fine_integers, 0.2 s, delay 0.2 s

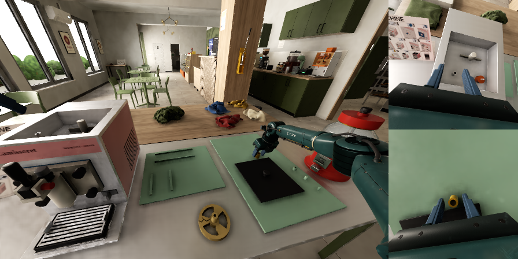R 604 -497 35, 26 0 -97, 0 -100 0, 43. L 512 380 413, 64 0 -77, 0 -100 0, 45. Base. Camera 118 -18 532, 85 -18 -50, -20 -98 0
60389,-49708,3514,-31147,62,-4091,4285,51236,38001,41328,-29528,38,-10725,4467,0,0,0

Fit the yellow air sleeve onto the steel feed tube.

60386,-49729,3537,-31153,68,-4097,24,51231,37998,41328,-29504,8,-10746,4467,2,-4,-1
